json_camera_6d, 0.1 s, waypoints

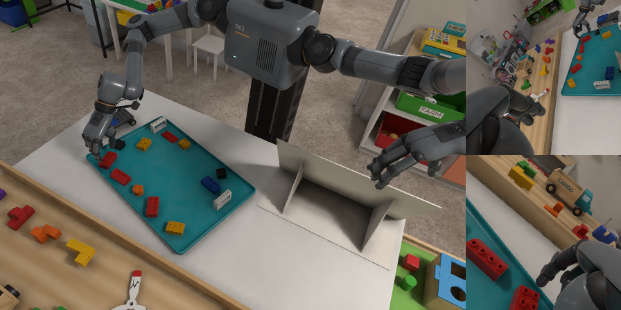R -424 -13 1057, -9 70 71, -43 61 -66, 33, tips 17 12 124, 27 80 125, 6 44 75, -13 40 67. L 334 31 623, -8 68 73, 100 3 8, 96, tips 17 13 122, 29 -106 123, 6 -107 125, -18 -107 121. Base. Camera 1607, 8 -68 -72
{"right": {"position": [-0.424, -0.013, 1.057], "rotation": [0.898, 0.364, -0.246, -0.430, 0.614, -0.662], "gripper": 0.033, "thumb": [0.017, 0.012, 0.124], "index": [0.027, 0.080, 0.125], "middle": [0.006, 0.044, 0.075], "ring": [-0.013, 0.040, 0.067]}, "left": {"position": [0.334, 0.031, 0.623], "rotation": [-0.037, -0.732, 0.680, 0.996, 0.027, 0.083], "gripper": 0.096, "thumb": [0.017, 0.013, 0.122], "index": [0.029, -0.106, 0.123], "middle": [0.006, -0.107, 0.125], "ring": [-0.018, -0.107, 0.121]}, "base": [0.000, 0.000, 0.000]}

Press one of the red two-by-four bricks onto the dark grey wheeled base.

{"right": {"position": [-0.425, -0.001, 1.069], "rotation": [0.899, 0.363, -0.246, -0.430, 0.613, -0.663], "gripper": 0.033, "thumb": [0.017, 0.013, 0.124], "index": [0.027, 0.080, 0.125], "middle": [0.006, 0.044, 0.073], "ring": [-0.013, 0.040, 0.065]}, "left": {"position": [0.334, 0.031, 0.623], "rotation": [-0.037, -0.733, 0.680, 0.997, 0.023, 0.080], "gripper": 0.096, "thumb": [0.017, 0.013, 0.122], "index": [0.029, -0.106, 0.123], "middle": [0.006, -0.107, 0.125], "ring": [-0.018, -0.107, 0.121]}, "base": [0.000, 0.000, -0.001]}
